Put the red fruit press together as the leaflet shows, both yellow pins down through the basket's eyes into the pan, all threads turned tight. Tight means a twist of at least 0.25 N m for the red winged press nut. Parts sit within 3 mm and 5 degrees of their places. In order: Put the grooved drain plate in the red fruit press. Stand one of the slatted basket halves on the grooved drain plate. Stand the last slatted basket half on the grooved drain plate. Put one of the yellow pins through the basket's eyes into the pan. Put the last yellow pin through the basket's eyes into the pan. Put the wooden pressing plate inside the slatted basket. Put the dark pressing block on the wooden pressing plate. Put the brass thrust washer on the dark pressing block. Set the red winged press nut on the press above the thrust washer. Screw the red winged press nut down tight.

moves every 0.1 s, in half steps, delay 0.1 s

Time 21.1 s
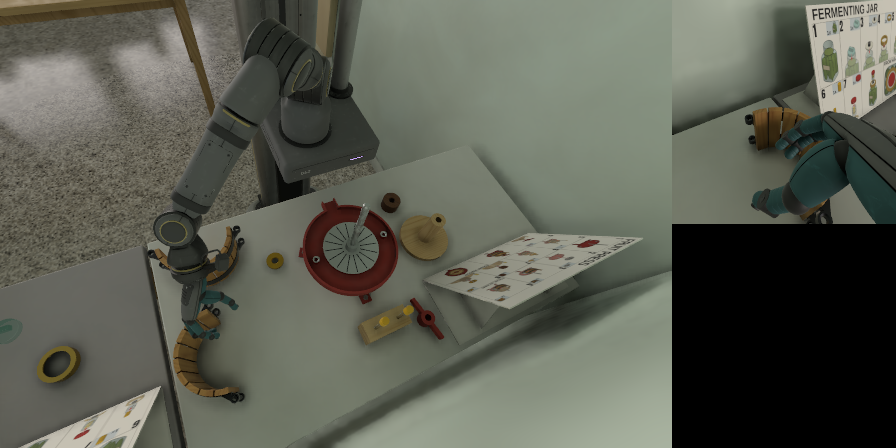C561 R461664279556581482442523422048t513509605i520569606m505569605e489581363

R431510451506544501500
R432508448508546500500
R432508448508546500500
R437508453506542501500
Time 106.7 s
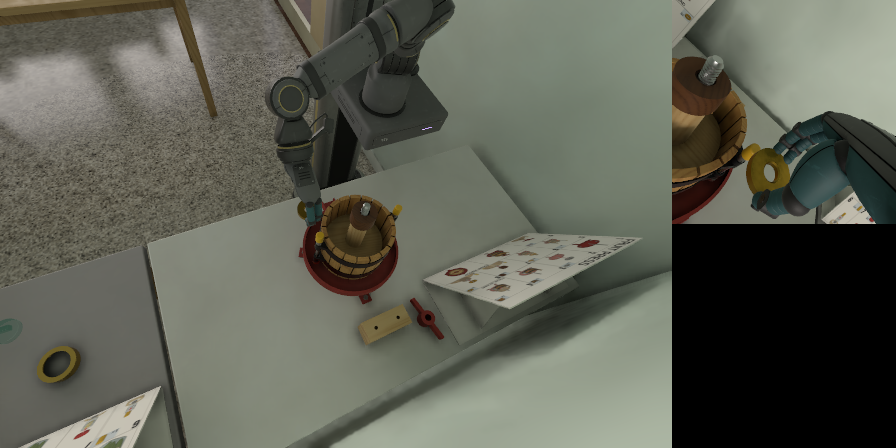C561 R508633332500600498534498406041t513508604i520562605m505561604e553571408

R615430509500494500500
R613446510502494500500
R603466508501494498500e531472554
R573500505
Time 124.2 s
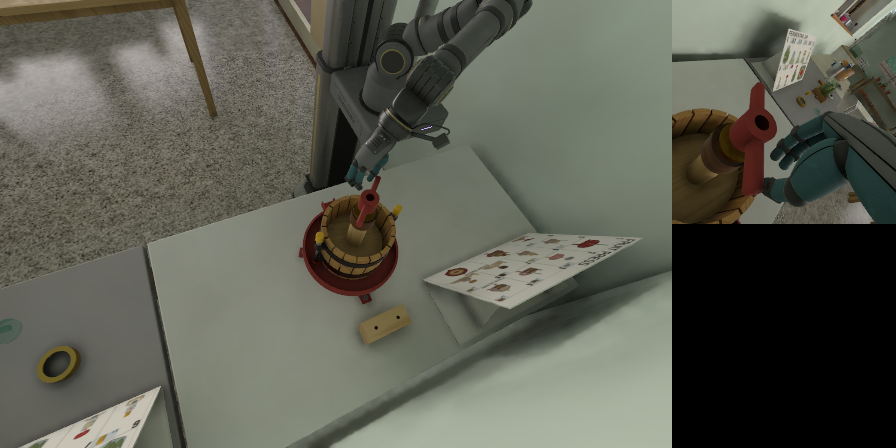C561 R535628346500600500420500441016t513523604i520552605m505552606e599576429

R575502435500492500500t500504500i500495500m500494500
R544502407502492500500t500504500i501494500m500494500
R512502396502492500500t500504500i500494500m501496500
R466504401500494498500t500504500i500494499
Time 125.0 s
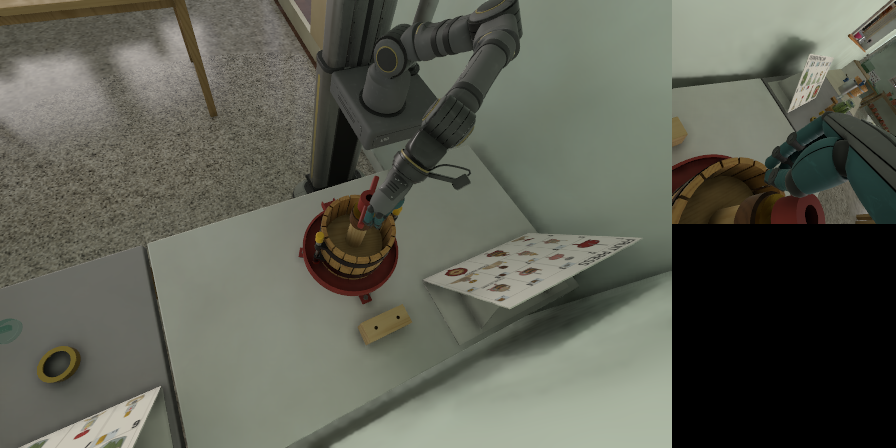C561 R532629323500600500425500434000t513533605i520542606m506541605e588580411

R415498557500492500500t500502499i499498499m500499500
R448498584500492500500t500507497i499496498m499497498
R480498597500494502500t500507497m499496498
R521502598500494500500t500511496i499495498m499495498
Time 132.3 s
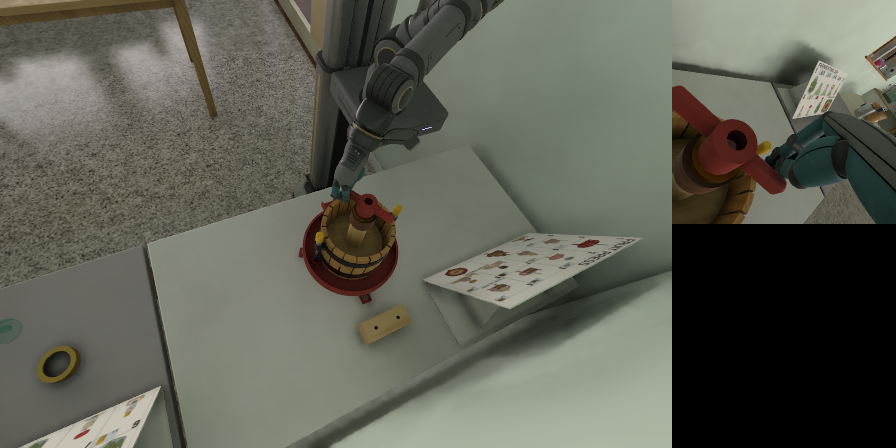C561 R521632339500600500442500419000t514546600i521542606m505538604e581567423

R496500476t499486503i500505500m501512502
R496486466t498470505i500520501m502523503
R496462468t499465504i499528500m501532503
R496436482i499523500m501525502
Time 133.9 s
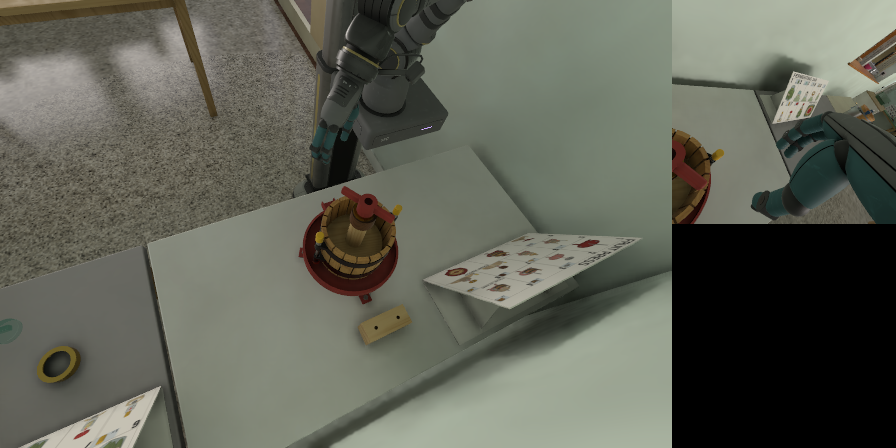C561 R513602344500600500442500419050t513508604i520571606m505570606e576563427

hold
hold
hold
hold
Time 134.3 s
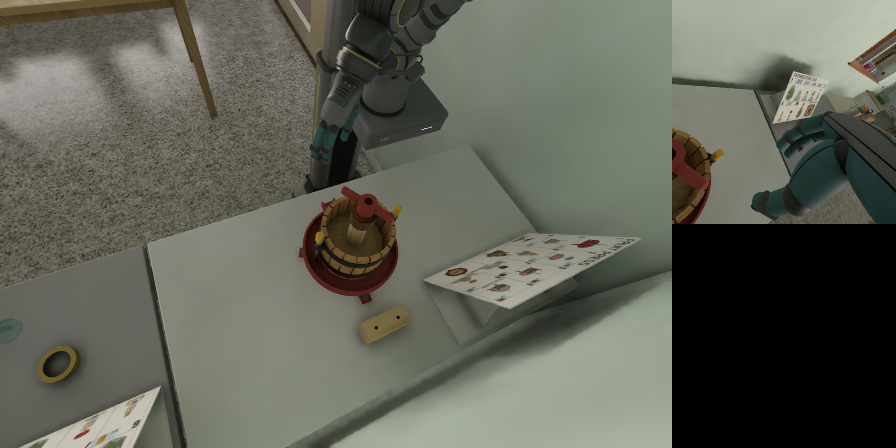C561 R513602344500600500442500419050t513508604i520571606m505570606e576563427

hold
hold
hold
hold
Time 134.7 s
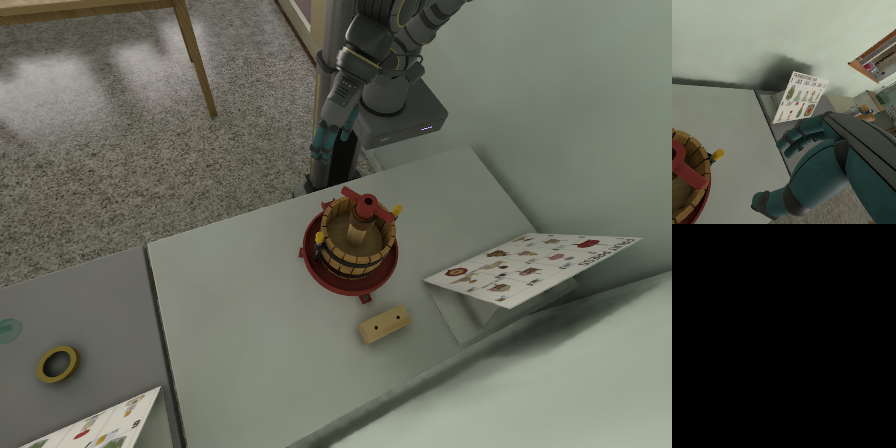C561 R513602344500600500442500419050t513508604i520571606m505570606e576563427

done
